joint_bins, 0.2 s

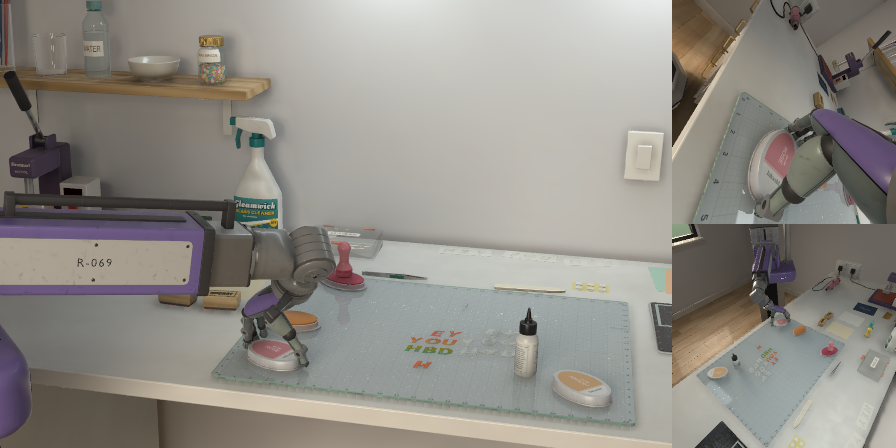R joints 7 82 41 40 -88 -128, 566 54 23, 28 10 -95, -35 94 0, 93, tips 15 -10 122, 21 102 120, 4 99 123, -13 95 119, -28 95 102. Torso joints 654. Camera -149 -1307 709, 50 82 -30, 86 -52 1

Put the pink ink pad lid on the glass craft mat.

128 128 128 128 128 128 221 128 124 127 128 129 128 128 128 128 128 128 128 128 128 128 128
